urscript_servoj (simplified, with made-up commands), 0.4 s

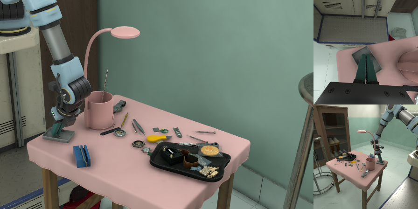R joints 111 57 17 107 -19 54 13, 102 -488 17, 5 56 -83, 100 -8 0, 3. Torso joints 442. Camera -632 -1683 825, 63 63 -45, 72 -69 4
servoj([1.9372, 0.9942, 0.2908, 1.8705, -0.3355, 0.9361, 0.2344])
rq_move(247)
set_torso([0.442])

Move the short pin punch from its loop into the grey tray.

servoj([1.9360, 0.9915, 0.2918, 1.8720, -0.3338, 0.9376, 0.2353])
rq_move(209)
